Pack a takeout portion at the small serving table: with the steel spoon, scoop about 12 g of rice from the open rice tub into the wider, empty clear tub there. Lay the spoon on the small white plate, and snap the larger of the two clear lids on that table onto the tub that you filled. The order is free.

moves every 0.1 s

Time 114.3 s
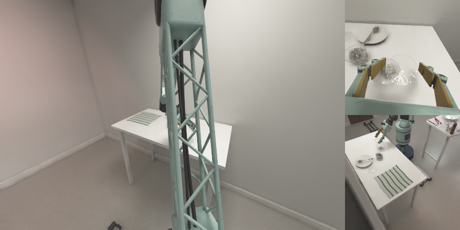C523 R525617463544574551576499435123e503463346

R456502518
R467501514
R480500509
R491500504
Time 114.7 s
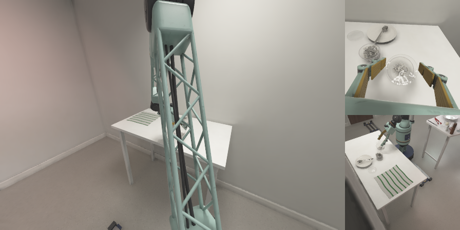C523 R512617468544574551576499435123e496465350

R497500502
R499500501
R500500500
hold
hold
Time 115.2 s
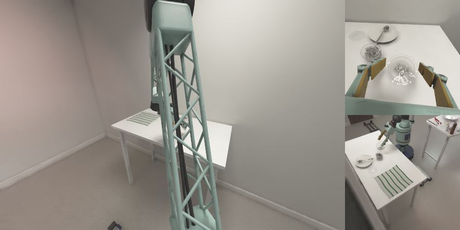C523 R512617468543574552577500436123e496465350

R501504501
R502507503
R504512505
R504514506
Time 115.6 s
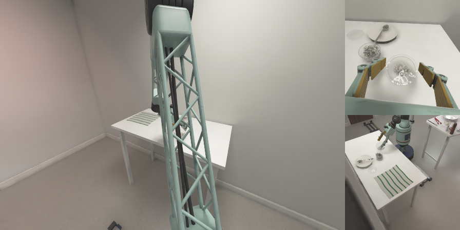C523 R512620469543574551577500436123e495467353

R503513505
R501510502
R500508500
R500508500
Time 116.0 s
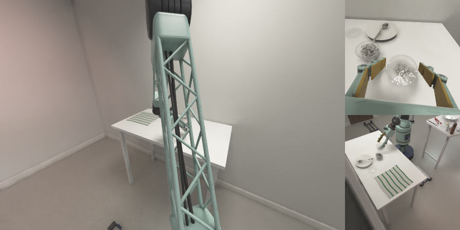C523 R513625470543574552577500436123e495469356

R500508500
R500508500
R500509500
R500509500
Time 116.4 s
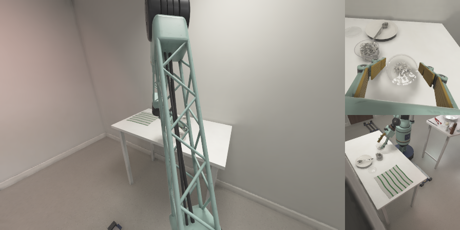C523 R513626471544574552577499436123e494470358

hold
hold
hold
R500503500
R500499500
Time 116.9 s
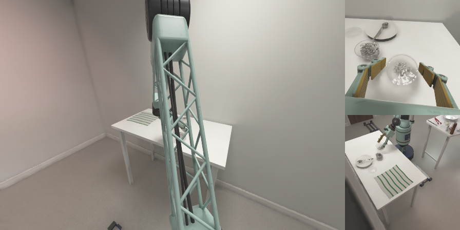C523 R513626470543574552577500436123e494469358

R501495500
R500492500
R500493500
hold
